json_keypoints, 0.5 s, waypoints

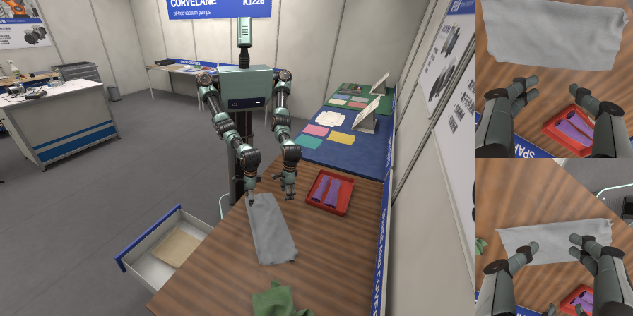R 641 -93 999, 0 0 -100, -99 11 0, 47, tips 0 -32 146, 12 31 146, -12 31 147. L 641 87 999, 0 0 -100, -100 0 0, 47, tips 0 32 146, 12 -31 147, -12 -32 147. Base. Camera 1366 -274 1716, -83 14 -55, 18 98 -2
{"right": {"points": [640.8, -93.2, 1118.7, 673.8, -96.5, 998.6, 607.4, -89.3, 998.7], "thumb": [0.0, -32.4, 145.7], "index": [11.5, 31.4, 146.5], "middle": [-11.5, 31.4, 146.9]}, "left": {"points": [640.8, 86.8, 1119.4, 607.7, 86.9, 999.3, 674.6, 87.1, 999.5], "thumb": [0.0, 32.4, 145.7], "index": [11.5, -31.4, 147.0], "middle": [-11.5, -31.8, 146.8]}, "base": [0.0, 0.0, 0.000]}

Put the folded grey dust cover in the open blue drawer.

{"right": {"points": [641.7, -94.0, 996.2, 674.6, -97.3, 876.1, 608.2, -90.1, 876.3], "thumb": [0.0, -32.5, 145.6], "index": [11.5, 31.1, 146.4], "middle": [-11.5, 31.5, 146.9]}, "left": {"points": [640.9, 86.9, 997.5, 607.6, 87.0, 877.4, 674.6, 87.2, 877.5], "thumb": [0.0, 32.5, 145.6], "index": [11.5, -31.5, 146.9], "middle": [-11.5, -31.9, 146.8]}, "base": [0.1, 0.0, 0.000]}
